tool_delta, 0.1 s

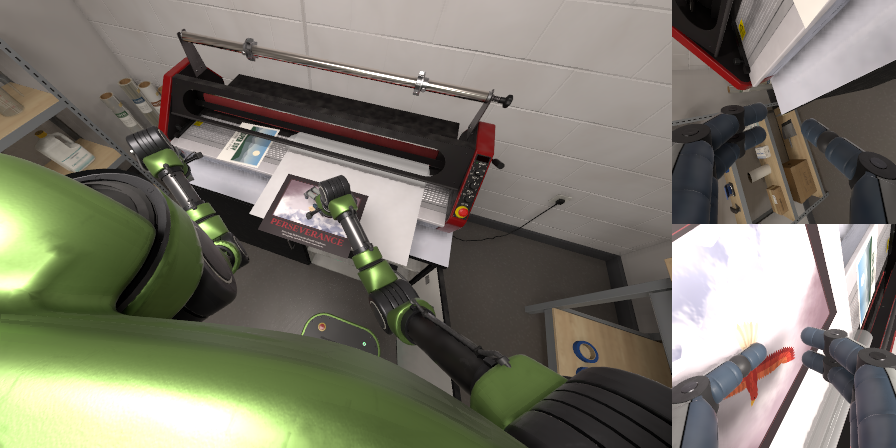R -89 720 486, -51 63 58, -42 -77 48, 30, tips 0 -24 145, 12 23 147, -12 23 147. L -549 610 570, -41 61 67, 32 79 -52, 30, tips 0 24 145, 12 -23 147, -12 -23 147. Camera 1752, 0 88 47, 100 0 0

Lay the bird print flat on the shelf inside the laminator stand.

R508505490498495502505t500497500i500502500m500502500 L500500500500500500499t500500500i500500500m500500500
